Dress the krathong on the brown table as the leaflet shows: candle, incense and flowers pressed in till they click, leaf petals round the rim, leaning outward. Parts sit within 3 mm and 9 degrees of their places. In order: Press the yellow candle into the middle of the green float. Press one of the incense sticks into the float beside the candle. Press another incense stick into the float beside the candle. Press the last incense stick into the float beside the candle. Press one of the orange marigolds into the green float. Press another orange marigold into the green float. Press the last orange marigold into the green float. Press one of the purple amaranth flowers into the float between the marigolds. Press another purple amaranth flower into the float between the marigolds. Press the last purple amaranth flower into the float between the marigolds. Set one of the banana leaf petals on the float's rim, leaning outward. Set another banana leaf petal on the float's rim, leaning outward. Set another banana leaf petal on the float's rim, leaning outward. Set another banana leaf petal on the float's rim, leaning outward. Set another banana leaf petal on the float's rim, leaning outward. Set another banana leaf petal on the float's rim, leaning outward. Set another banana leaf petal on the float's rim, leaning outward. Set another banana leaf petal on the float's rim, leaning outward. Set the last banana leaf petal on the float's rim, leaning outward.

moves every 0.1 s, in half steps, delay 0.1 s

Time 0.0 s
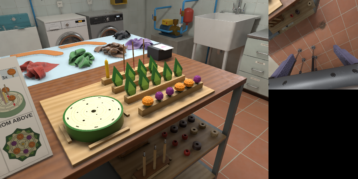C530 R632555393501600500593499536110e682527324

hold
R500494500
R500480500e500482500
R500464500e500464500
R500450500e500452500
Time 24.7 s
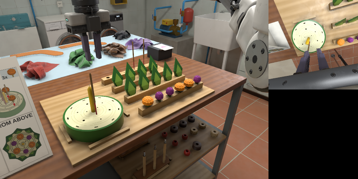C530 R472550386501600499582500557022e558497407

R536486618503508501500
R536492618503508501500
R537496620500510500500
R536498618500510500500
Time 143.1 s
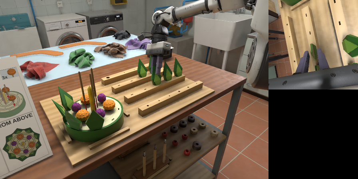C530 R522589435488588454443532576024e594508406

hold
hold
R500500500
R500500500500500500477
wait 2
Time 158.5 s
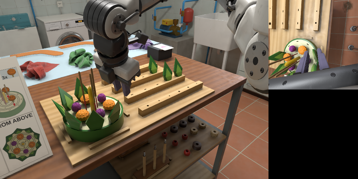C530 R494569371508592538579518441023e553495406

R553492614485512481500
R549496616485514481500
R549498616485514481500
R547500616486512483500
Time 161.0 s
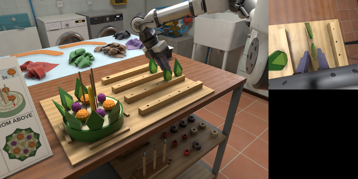C530 R536589446549587499557467424023e585511409

hold
hold
hold
R500500500500500500477
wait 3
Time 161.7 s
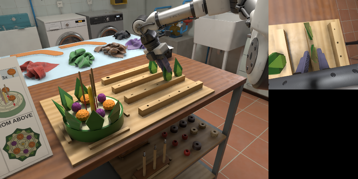C530 R537590446549587499557467424023e586511409

hold
hold
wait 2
R500488500
R500466500
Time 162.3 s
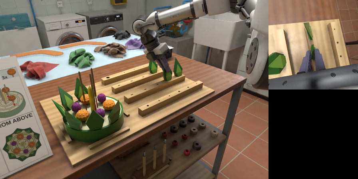C530 R537590446549587499557467424012e586511409

R492444496500504500500
R482432488500508500500
R458434473500516500500
R427444455500522500500
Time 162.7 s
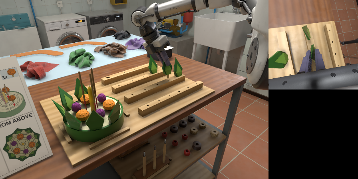C530 R535580445549587498555467423012e585506408

R402458441499528498500
R392470436499530498500
R389478432500532500500e417496505
R389484432498532501500e414484498
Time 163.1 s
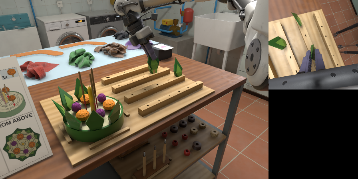C530 R517571434548587489539467414012e572504409

R387486432499532503500e412484494
R388490433500532500500
R388496433500532500500
R388502433500530500500
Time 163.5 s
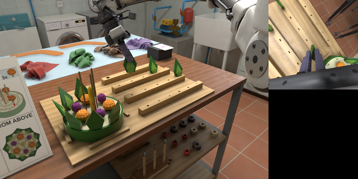C530 R494568420544587478518468407011e554502408

R395514438501528502500
R410528445501526502500
R437540463498520501500
R468546481498512501500
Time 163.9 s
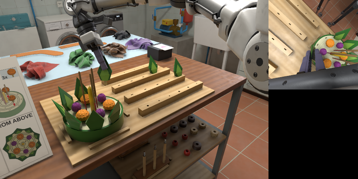C530 R472570407539587470499468405011e538506406

R489538495
hold
R500504500
R500500500
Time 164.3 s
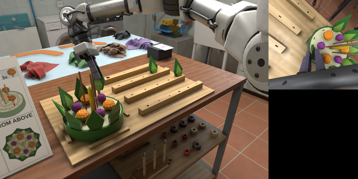C530 R468577404537587468494468406012e534511406

hold
R500504500
R500510500
R499516498
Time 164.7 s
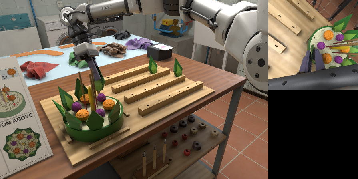C530 R468578404537587468494468406012e534511406

R500518500
R500520500
R500520500
R498520501
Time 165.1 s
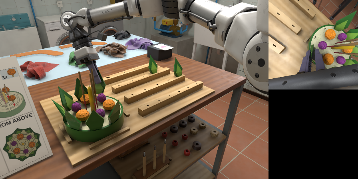C530 R468582404537587468494468406012e534513406

R498520501
R500518500
R500514500
R500508500
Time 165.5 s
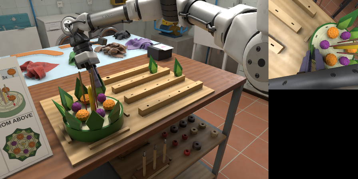C530 R468586404537587468494468406012e533515407

hold
hold
R500502500500500500514
R500502500500500500512
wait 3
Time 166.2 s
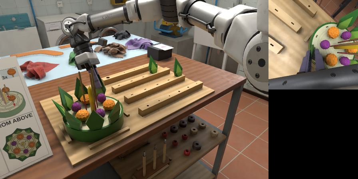C530 R468586404537587468494467406017e533516407

hold
R495488503
R488470511
R481448522
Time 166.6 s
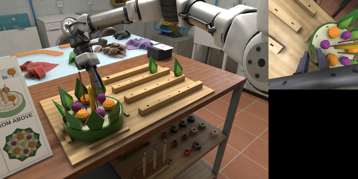C530 R468586405537587468494468406024e533516407

R479430533500496500500
R494426552500488500500
R520434573501480502500
R548452589500474500500e511472495
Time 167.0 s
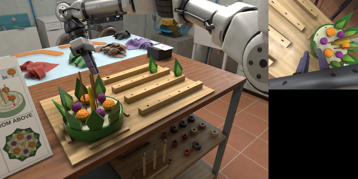C530 R464573412538587469497468405024e528511404

R569466596502472499500e521462498
R582480597502468499500e532468505
R586488596500466500500
R590496594500466500500
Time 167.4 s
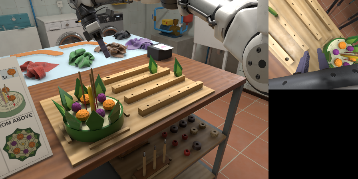C530 R477565431543587477516468407024e532505404

R591504596500466500500
R591510593502466499500
R589518592502468499500
R586530584500470500500
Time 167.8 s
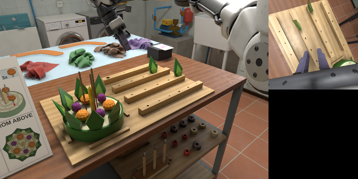C530 R496565450548587488538467414024e542504407

R581546573500472500500
R565554553502478499500
R542550527503486501500
R522534507
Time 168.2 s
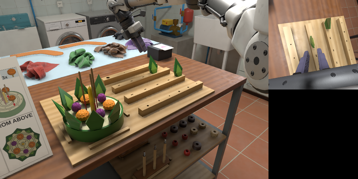C530 R512573466549587497554467423024e551507410

R510516501
R502504499500500500500
hold
hold
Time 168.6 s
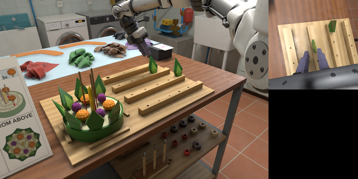C530 R515578466549587499556467424024e555508410

R509516499
R521532498
R528548498
R528550498
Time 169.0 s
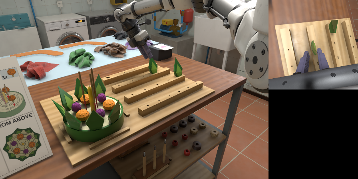C530 R518582466549587499556467424024e556509411

R522542497
R514526500
R506512501
R503504501
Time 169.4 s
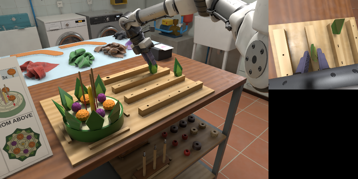C530 R522590466549587499556467424024e560512412

hold
hold
R500500500500500500477
hold
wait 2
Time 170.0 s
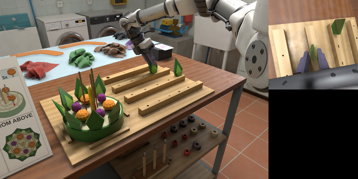C530 R522590466549587499556467424019e560513412

hold
hold
R500496500
R500480500
R499458498500502500500
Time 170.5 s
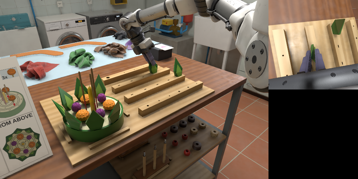C530 R522590466549587499556467424011e560512412

R498442489500512500500e497464492
R493436476500524500500
R483442449500540500500
R476454425499552498500
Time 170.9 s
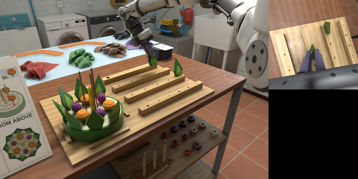C530 R521578462548587494547468418011e560506410

R470466409497558499500
R468474406498560501500
R467480404498562501500
R467486404498564501500
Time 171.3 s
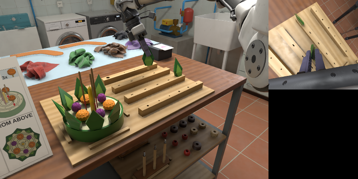C530 R515571444541588475510468406011e563501409

R465488405498564501500
R465490408497564499500
R465490408497564499500e540486492
R463492409498564501500e554508498
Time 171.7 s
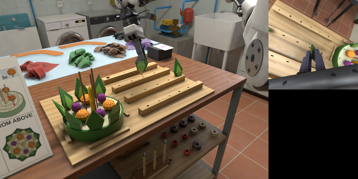C530 R508569425527587459468468411011e569497407

R464494411500564500500e562520499
R464496411498564501500e562528499
R463498409498564501500e559516494
R461500410498564501500e552518494
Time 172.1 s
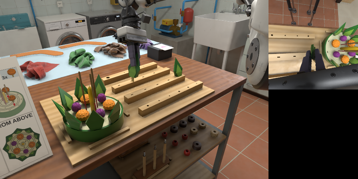C530 R501567406506588452432469434011e580499407

R461504410500564500500e547506490
R464512414498562501500e539506490
R467524423499556503500e532510493
R470536438499550503500e521508495
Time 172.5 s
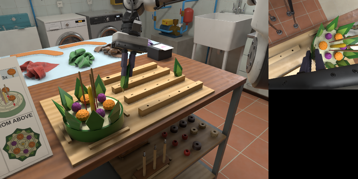C530 R493569388485588454410469469011e590500405

R482542462500534500500e509504499
R492538484500520500500
R498524497
R498510501
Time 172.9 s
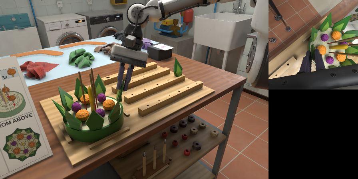C530 R490577381475588459406469489011e592502404

hold
R500500500
hold
R500508500
R499516498
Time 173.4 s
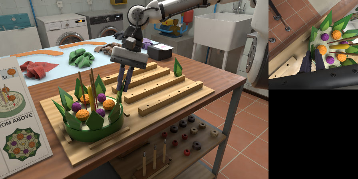C530 R490577381475588459406468489011e592502405

R499518498
R500516500
R501518502
R500520500
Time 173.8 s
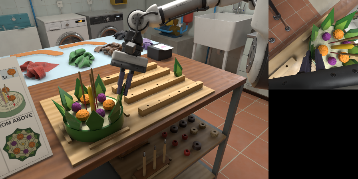C530 R490581381475588459406468489011e591504405

R500520500
R500520500
R500516500
R498510501
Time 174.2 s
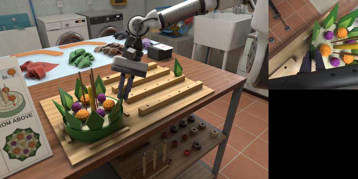C530 R490585381475588459406468489011e591505406

R498504501
hold
hold
R500502500500500500514
R500502500500500500512
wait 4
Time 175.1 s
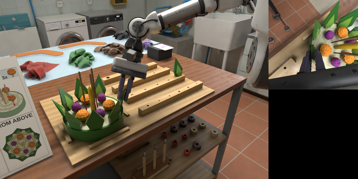C530 R490586381475588459406468489011e591506406

hold
hold
R503490505
R509470513
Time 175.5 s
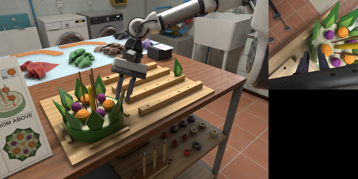C530 R490586381475588459406468489023e591506406

R519448528500494500500
R530432540500482500500
R540434555500464500500
R549450569500446500500
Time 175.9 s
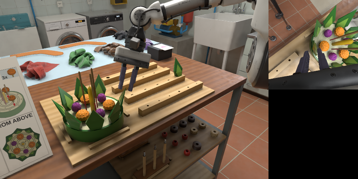C530 R493577386477588458407468484023e595504404

R554470577500436500500
R556482580500432500500
R556488580499430498500
R555492581499430498500
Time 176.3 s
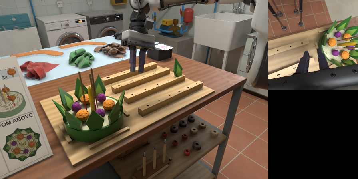C530 R504569402496588452421468448023e593507406

R555496581499430498500
R555498581502428499500e463482506
R555498581502428499500e462468501
R553498582502428499500e464462497
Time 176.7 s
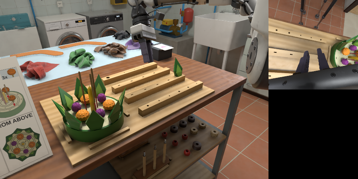C530 R515567418520587456456467416023e586508408

R554502584502428499500e473476499
R554504587502430499500e484492501
R556508587502430499500e494500502
R558514589502430499500
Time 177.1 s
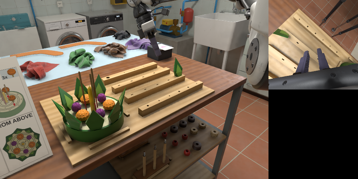C530 R526567436539587471502467405023e581503408

R559522583502432499500
R559534574502436499500
R553544554502450499500
R541546528502470499500
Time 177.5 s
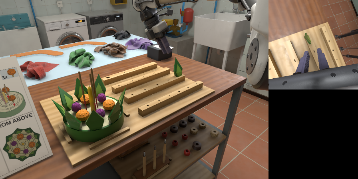C530 R538571453548587491545467417023e584504407

R524536510502486499500
hold
hold
hold
